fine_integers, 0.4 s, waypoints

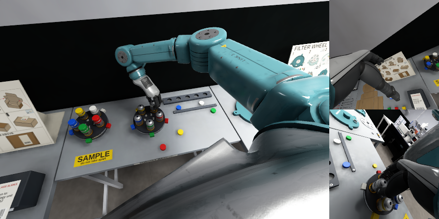R 450 -186 132, 0 -1 -100, -98 -19 0, 24, tips 14 27 124, 24 65 125, 6 66 125. L 446 351 529, 0 0 -100, -100 0 0, 96, tips 15 12 123, 21 -106 124, 4 -106 125. Base. Head -31 54. Camera 105 -38 588, 51 -31 -81, -52 -85 0
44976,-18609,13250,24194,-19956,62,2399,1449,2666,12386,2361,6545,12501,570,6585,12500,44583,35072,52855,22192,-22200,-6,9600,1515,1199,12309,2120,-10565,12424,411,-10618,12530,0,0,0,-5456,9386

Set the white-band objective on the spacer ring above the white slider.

44917,-18551,12195,24192,-19946,68,902,1677,4569,11856,2288,5565,12214,542,5597,12090,44576,35092,52853,22192,-22200,-3,9600,1515,1199,12309,2120,-10565,12424,411,-10618,12530,-16,-11,-4,-5428,9384
